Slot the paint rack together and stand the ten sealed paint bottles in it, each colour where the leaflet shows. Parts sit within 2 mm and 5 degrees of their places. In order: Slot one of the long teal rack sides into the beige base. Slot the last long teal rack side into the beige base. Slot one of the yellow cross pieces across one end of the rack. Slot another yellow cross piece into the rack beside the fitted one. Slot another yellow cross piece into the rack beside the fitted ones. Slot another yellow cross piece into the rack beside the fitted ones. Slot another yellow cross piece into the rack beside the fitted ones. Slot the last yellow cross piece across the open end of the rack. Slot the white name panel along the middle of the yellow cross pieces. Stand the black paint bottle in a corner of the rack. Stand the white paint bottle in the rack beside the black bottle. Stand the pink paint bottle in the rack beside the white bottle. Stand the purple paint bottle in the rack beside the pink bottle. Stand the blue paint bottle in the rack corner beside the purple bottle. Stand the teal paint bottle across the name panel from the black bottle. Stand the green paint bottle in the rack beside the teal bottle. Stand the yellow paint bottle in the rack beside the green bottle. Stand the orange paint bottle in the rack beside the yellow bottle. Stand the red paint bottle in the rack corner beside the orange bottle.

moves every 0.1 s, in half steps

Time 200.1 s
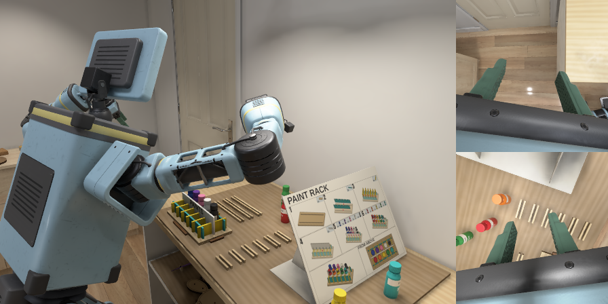C518 R544589480528595488458501409046e521552412 L382577612538582543538529412070e295570583

R548488464e494512474
R517496489
hold
R499498503499500498500
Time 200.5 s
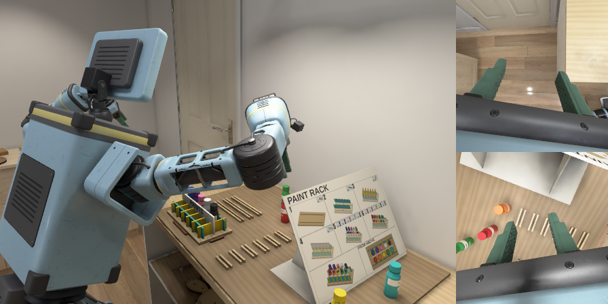C518 R548588477529595488459501409046e520554409 L382577612538582543538529412070e295570583

R505498496
R534494472499494498500
R566488448499490498500
R581486438499488496500
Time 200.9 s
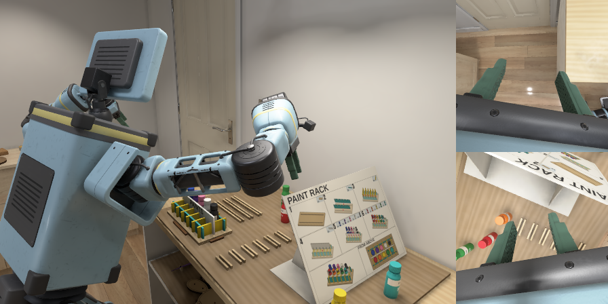C518 R558586469531594489464501407046e519556405 L382577612538582543538529412070e295570583

R581488438499488496500
R577492440499488496500
R577494440499488496500
R572498444499488496500
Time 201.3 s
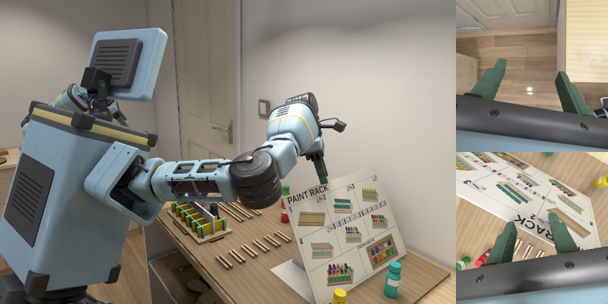C518 R575584456534594491472501404046e518561400 L382577612538582543538529412070e295570583

R568502448499490496500
R563506452499492496500
R561508453499492496500
R558510456500490496500
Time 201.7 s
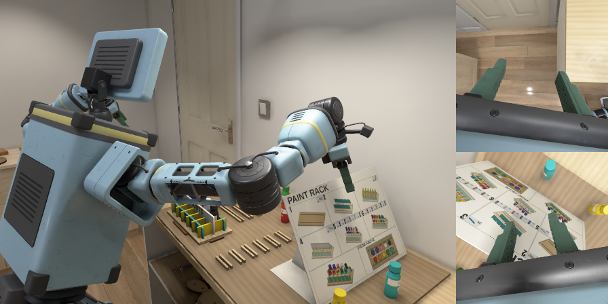C518 R588586445536593493479501402046e517563398 L382577612538582543538529412070e295570583

R556514457500492496500
R552520458499492496500
R550522463499492496500
R546524465
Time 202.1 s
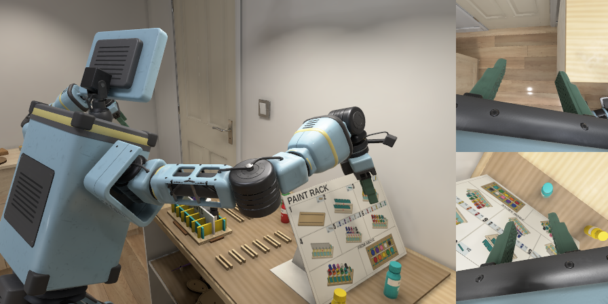C518 R599590437539592495485501401046e517564398 L382577612538582543538529412070e295570583

R541528467501496497500
R538534470501496497500
R536538471499496498500
R533542474
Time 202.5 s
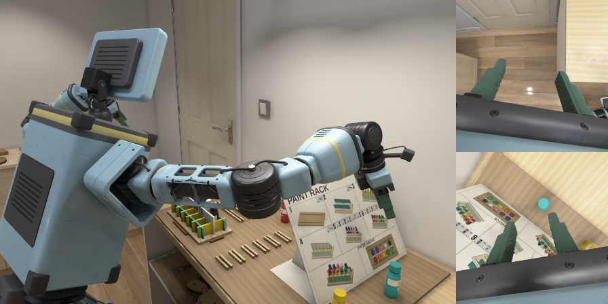C518 R607598430540592496488501401046e518566399 L382577612538582543538529412070e295570583

R530546478
R524550480
R519552484
R516556485
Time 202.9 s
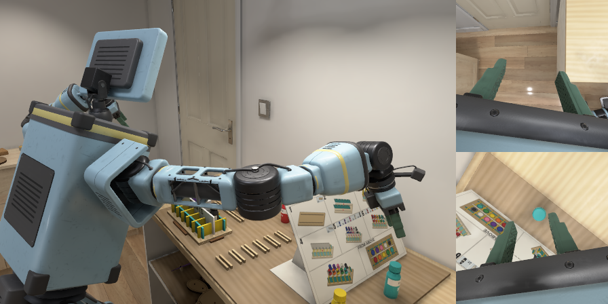C518 R612609426540592495488500401046e519568400 L382577612538582543538529412070e295570583

R513558490
R508558493
R505554496
R503546497
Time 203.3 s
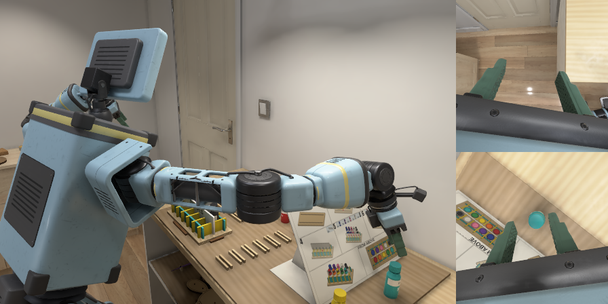C518 R614621424540592495488500401046e519570401 L382577612538582543538529412070e295570583

R502534499
R500518500
R500504500500498500500
hold
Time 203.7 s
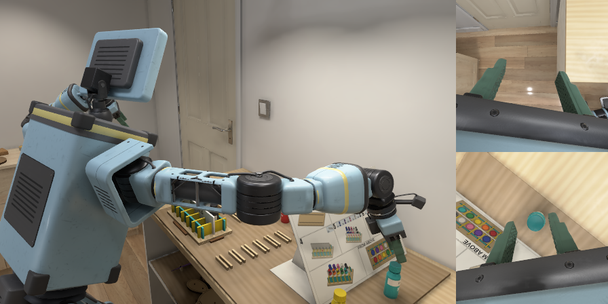C518 R614624424540592496488500401046e520571401 L382577612538582543538529412070e295570583

hold
R501514497
R501528497
R501540497
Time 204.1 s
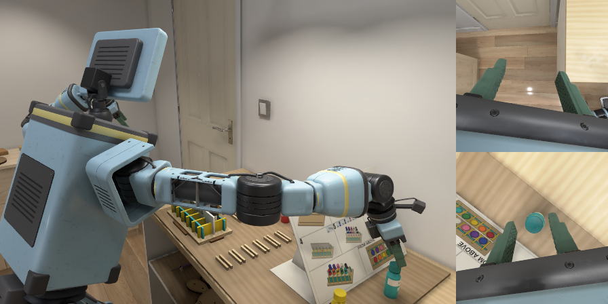C518 R614627424540591496488500401046e520572401 L382577612538582543538529412070e295570583

R499544498
R499538498
R500524500
R500512500
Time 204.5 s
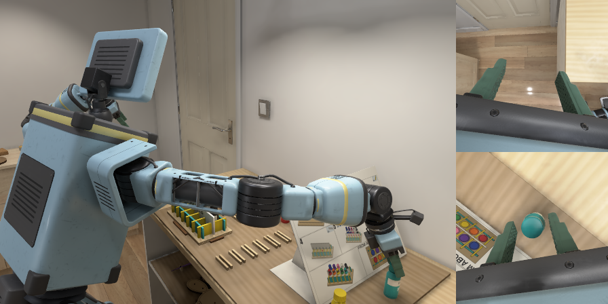C518 R615635424540592496489501401046e520574402 L382577612538582543538529412070e295570583

hold
hold
R500498500502500499460
R500498500502500499460
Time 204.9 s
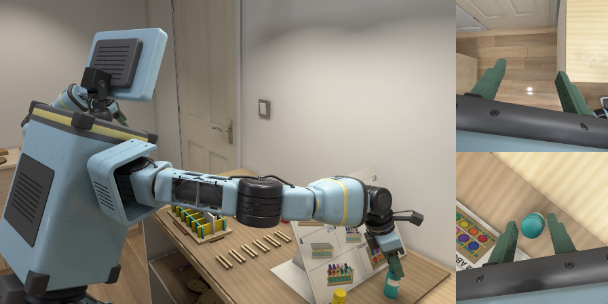C518 R614635424540591496488501401035e520574401 L382577612538582543538529412070e295570583

R500500500500500500460
R500500500500500500472
R500498500
R500486500
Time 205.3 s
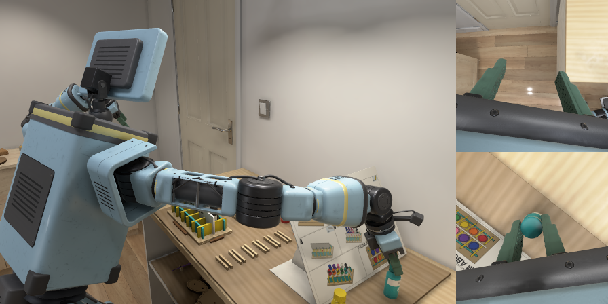C518 R614635424540591496488501401027e520574401 L382577612538582543538529412070e295570583

R500468500
R499444503
R500424504
R500416504e500474500
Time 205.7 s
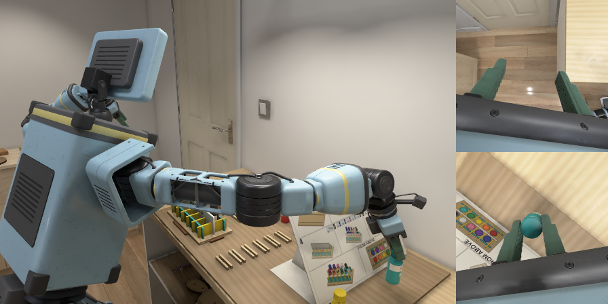C518 R614622424540591497489502401027e519572400 L382577612538582543538529412070e295570583

R498416507
R496416512
R494418513
R496418517
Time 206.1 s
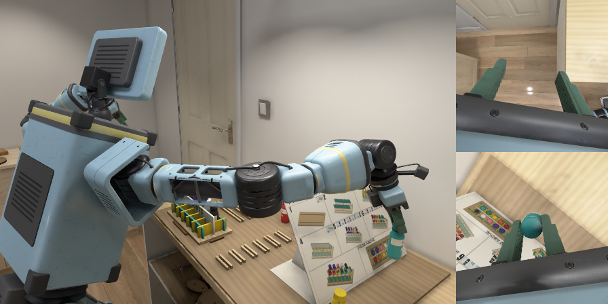C518 R613604427540591497488501401027e520567401 L382577612538582543538529412070e295570583

R495422519
R492426524
R489430528501502502500
R487432533503502501500
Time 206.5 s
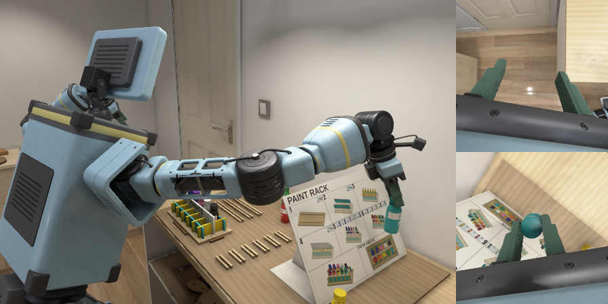C518 R611588432540592497488502401027e521561406 L382577612538582543538529412070e295570583

R485438534503502501500
R484444536505502502500e500470522
R483450539505504502500e497470520
R481456540505504502500
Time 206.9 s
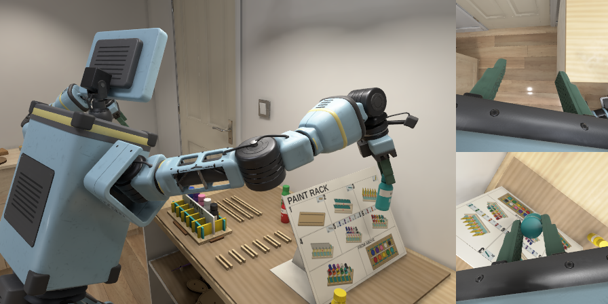C518 R608576440539592499486505401027e521555411 L382577612538582543538529412070e295570583

R479460540508504503500
R478466543509506505500
R476468544509508507500
R472470550510508509500
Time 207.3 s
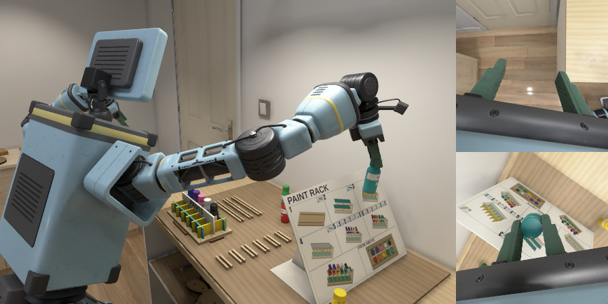C518 R603569449535594504481511403027e521551415 L382577612538582543538529412070e295570583

R467470554512508508500
R464474557510508509500
R461480558511510511500
R456484562510512513500
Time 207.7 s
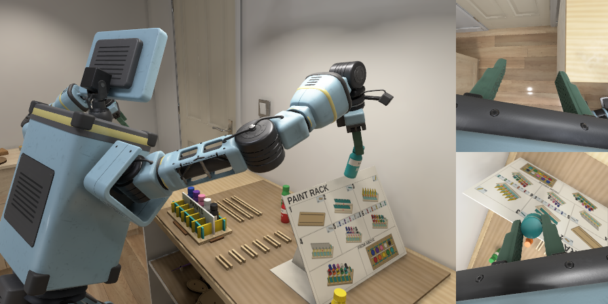C518 R595564462528596509473517405027e522548420 L382577612538582543538529412070e295570583

R456488558509510512500
R470494540506506509500
R490498513
hold
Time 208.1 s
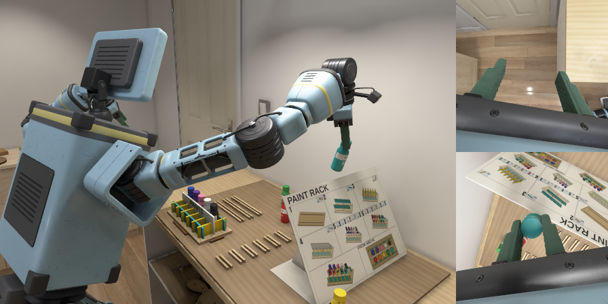C518 R590563468523597511468518407027e522547423 L382577612538582543538529412070e295570583

hold
R474498527502506506500
R446498555505512513500
R434500567502514516500
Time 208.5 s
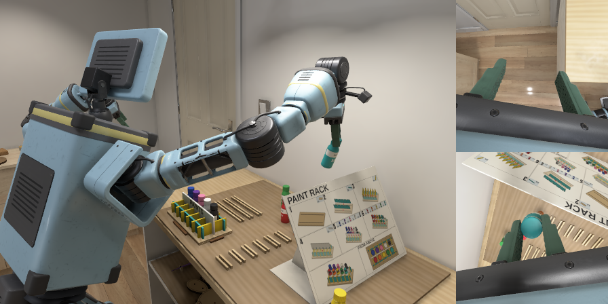C518 R584563474520597512463519409027e522547424 L382577612538582543538529412070e295570583

R432504561500516515500e500492515
R431510555499516513500e500492511
R429512549497514514500
R422516548494516513500
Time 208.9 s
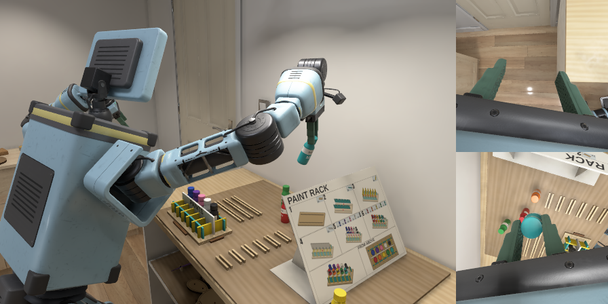C518 R568565488509599509450512414027e522546427 L382577612538582543538529412070e295570583

R413518551492518512500
R405520548489518511500
R400522541486518508500
R399522533483520505500e497488520
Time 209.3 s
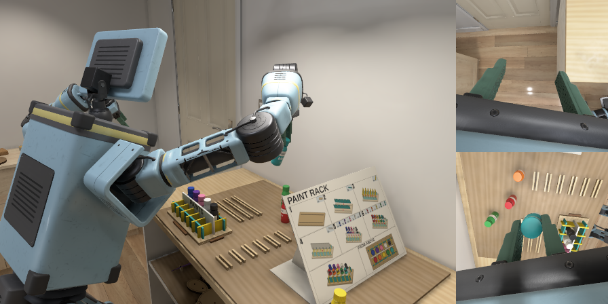C518 R547569497504600499438501421027e523546430 L382577612538582543538529412070e295570583

R398524529481520501500
R395524524481518497500
R397526517483518494500
R397528510484518491500
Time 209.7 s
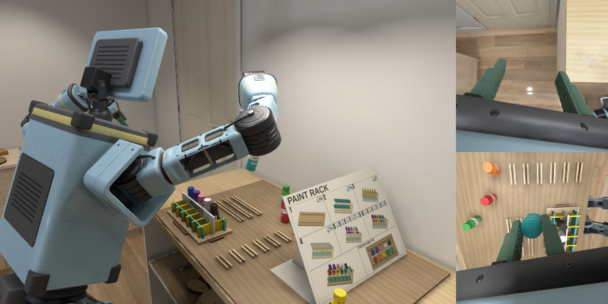C518 R525575502506599485428494431027e522543436 L382577612538582543538529412070e295570583

R399530505483516489500e491480532
R404532501484514487500e488476535
R411532498487512484500
R412536496489512483500
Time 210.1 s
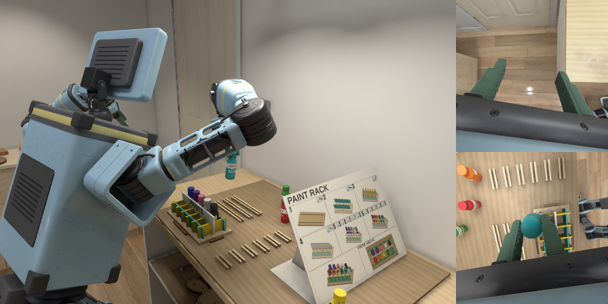C518 R504582502515595473420495440027e520539443 L382577612538582543538529412070e295570583

R416540494492510484500
R426542492493508488500
R432546492494506491500
R441548493498504494500
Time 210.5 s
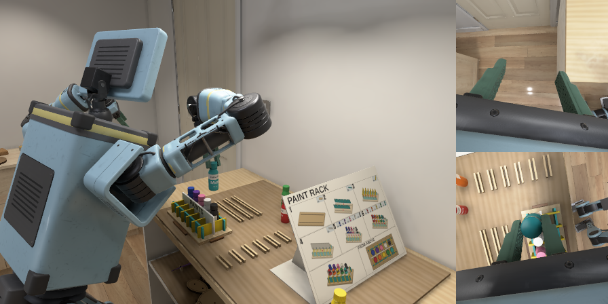C518 R489592501522592467417500444027e518537452 L382577612538582543538529412070e295570583

R450548494499502496500e493498531
R461550494499502498500e494502528
R468550495
R477556496
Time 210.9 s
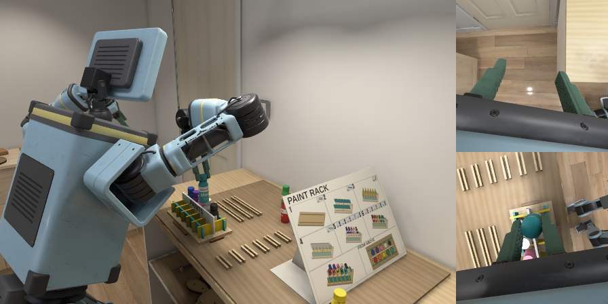C518 R480603499523591467416501445027e516538459 L382577612538582543538529412070e295570583

R486558497
R493566498
R497568499
R500554500e502522516
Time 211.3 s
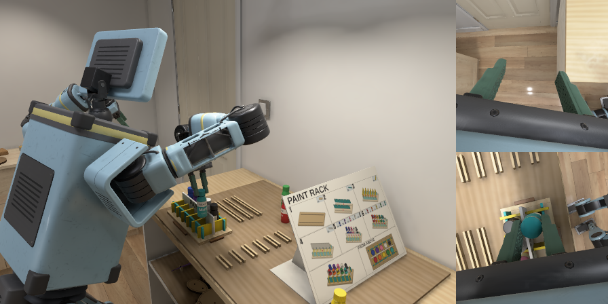C518 R479615499522592466416500445027e518545463 L382577612538582543538529412070e295570583

R500536500
R500518500
hold
hold
hold
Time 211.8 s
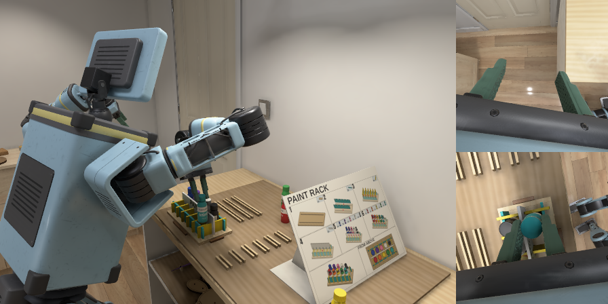C518 R479621499522592467416501445027e518547465 L382577612538582543538529412070e295570583

R501500502
R503504503
R503512503501498502500
R501520502
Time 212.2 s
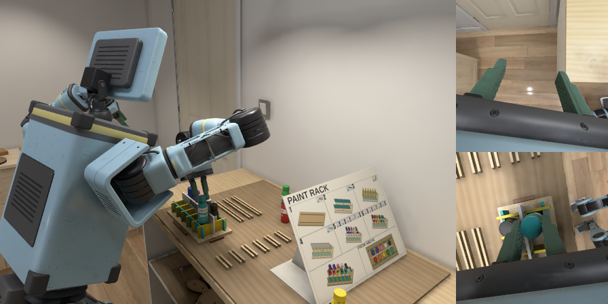C518 R480622500522592467417500445027e519548465 L382577612538582543538529412070e295570583

R500526500502500499500
R500528500
R500530500
R500530500
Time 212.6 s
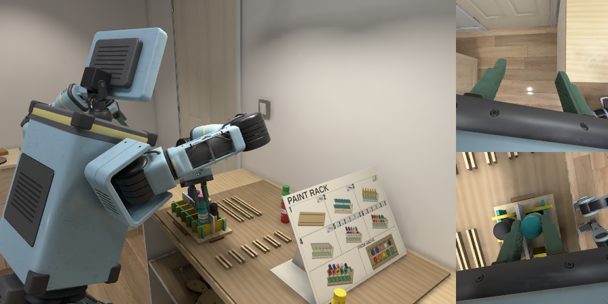C518 R480629500522592468417501445027e519552466 L382577612538582543538529412070e295570583

R500526500
R500518500
R500514500
R500508500
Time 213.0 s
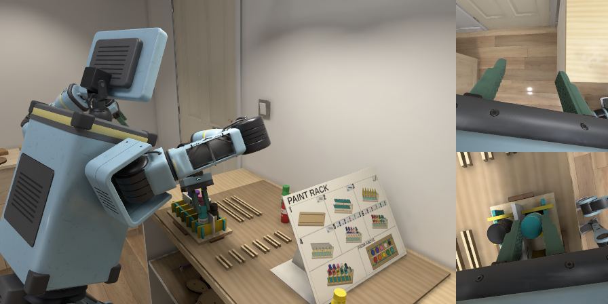C518 R480633500522592468417501445027e520554467 L382577612538582543538529412070e295570583

R500504500
hold
hold
R500500500
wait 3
R500500500500500500510
hold
hold
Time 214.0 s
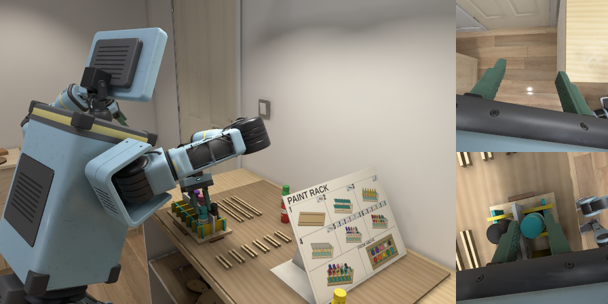C518 R480633500522592468417501445037e520555467 L382577612538582543538529412070e295570583

hold
R500494500
R500482500
R501468502
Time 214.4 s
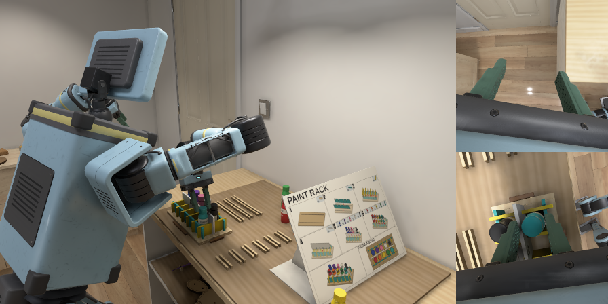C518 R480630500522592468417501445037e520554467 L382577612538582543538529412070e295570583

R501454502
R511452506500500500509
R527464515500498500500
R545476527498492501500
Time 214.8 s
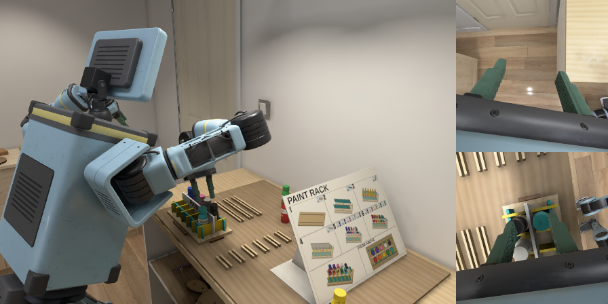C518 R484621502523592468417501444046e520550464 L382577612538582543538529412070e295570583

R563488540498482501500e501494491
R577496549500472500500
R588502554500466500500
R593504556500464500500
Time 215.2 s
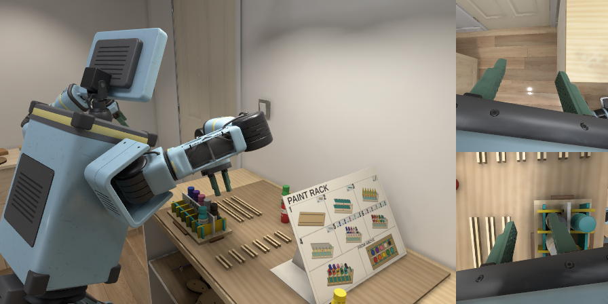C518 R498620511527592472429500430046e520550462 L382577612538582543538529412070e295570583

R594506558499462498500
R594506560501460497490e500508506
R592508560502460499500e500508506
R592508560502462499500e501512508
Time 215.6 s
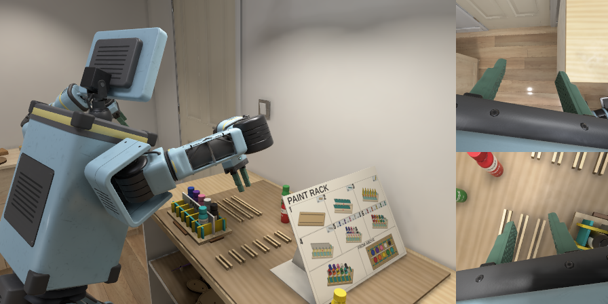C518 R521622525535592482454500411046e521552462 L382577612538582543538529412070e295570583

R592508559500462500500e501516513
R592506560501462497500e500512515
R591508561501462497500
R591506561502460499510
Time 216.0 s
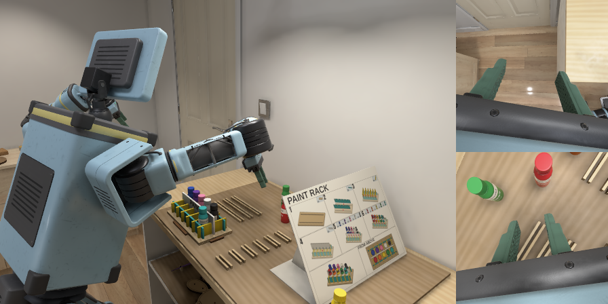C518 R541623538540592492480500402036e521556466 L382577612538582543538529412070e295570583

R591506561502460499500
R586506556502464499500
R574506553502472499500
R559504541502482499500
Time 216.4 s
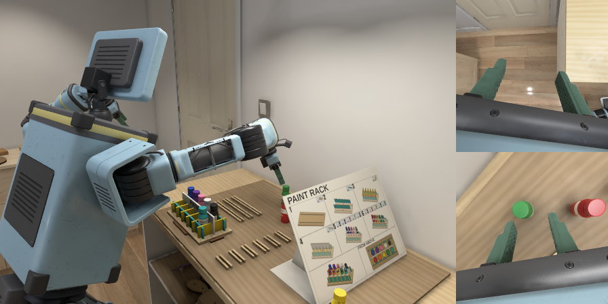C518 R557624548540592501502500400046e519562473 L382577612538582543538529412070e295570583

R542504531
R525502520501496497500
R511502511
hold
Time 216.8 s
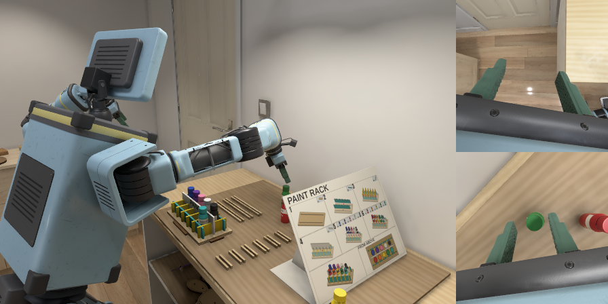C518 R563624552541591503506501400046e517564478 L382577612538582543538529412070e295570583

R502500499500500500500
hold
R500500500
R498506501
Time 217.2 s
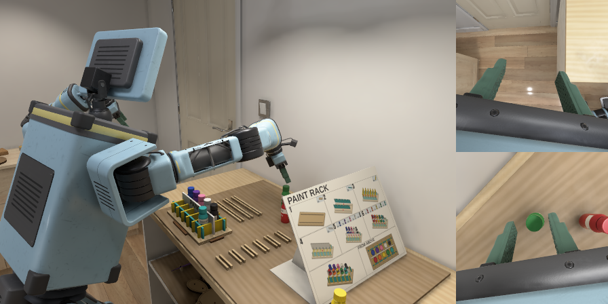C518 R563624552541591503506501400046e517564478 L382577612538582543538529412070e295570583

R500518500
R502534499
R503542501
R500544500
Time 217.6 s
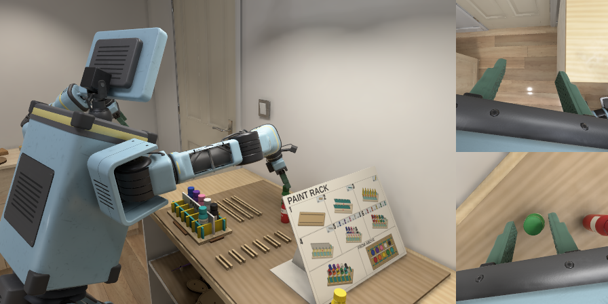C518 R564632552541591503506500400046e517568479 L382577612538582543538529412070e295570583

R500534500
R500522500
hold
hold
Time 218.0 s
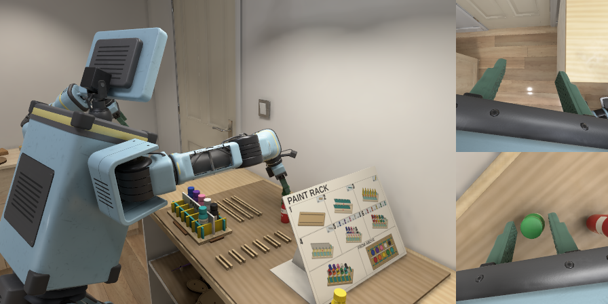C518 R564636552541591503506500400046e517570479 L382577612538582543538529412070e295570583

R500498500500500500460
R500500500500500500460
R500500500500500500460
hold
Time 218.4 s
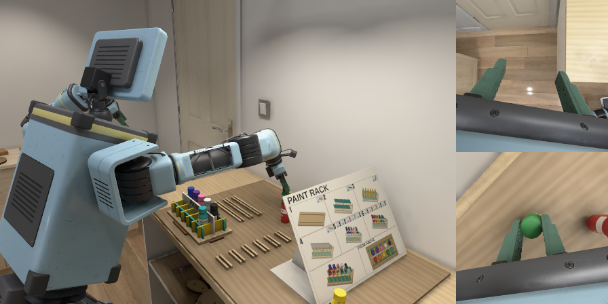C518 R564635552541591503506501400027e517570479 L382577612538582543538529412070e295570583

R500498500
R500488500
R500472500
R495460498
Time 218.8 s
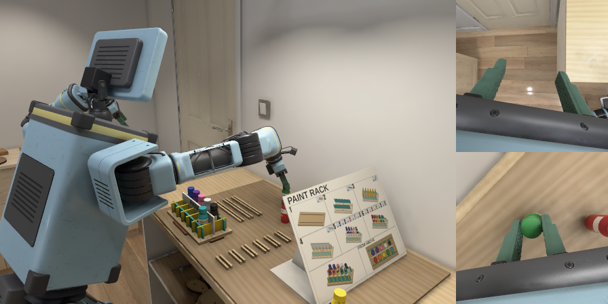C518 R564632552541591503506501400028e517569479 L382577612538582543538529412070e295570583

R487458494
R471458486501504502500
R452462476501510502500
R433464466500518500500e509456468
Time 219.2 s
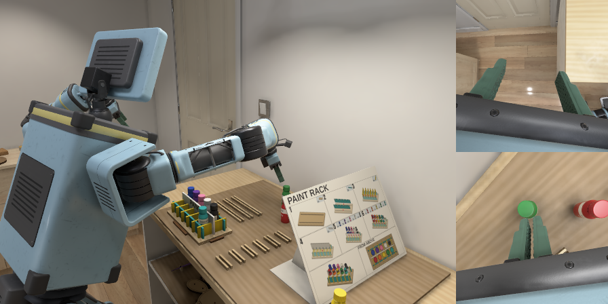C518 R556623549541591502501501400000e519562473 L382577612538582543538529412070e295570583

R438472468498520501500
R467486483498512501500
hold
hold
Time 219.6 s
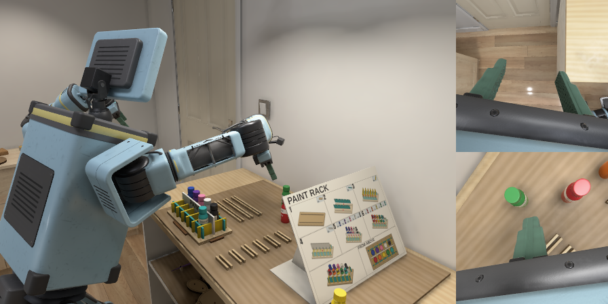C518 R550620545541591498494501400000e519558470 L382577612538582543538529412070e295570583

R510502505500498500540
R519504510500496500540
R534510515500492500540
R542514520500488500535
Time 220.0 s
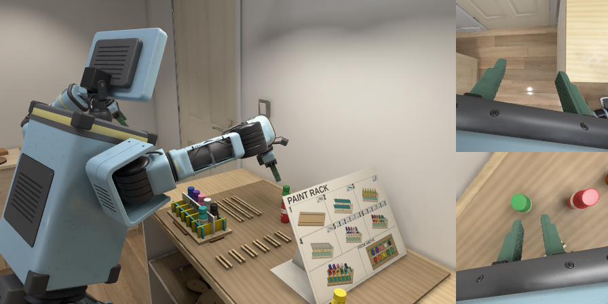C518 R555622548540591500498501400033e519559472 L382577612538582543538529412070e295570583

R547514520500488500500
R544514519500488500500
R534510515
R521506509500496500500
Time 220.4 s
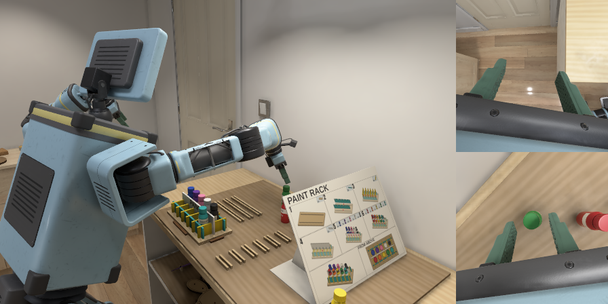C518 R563624551540592502505500400047e517564477 L382577612538582543538529412070e295570583

R511502506
hold
hold
hold
R500514500501500497500
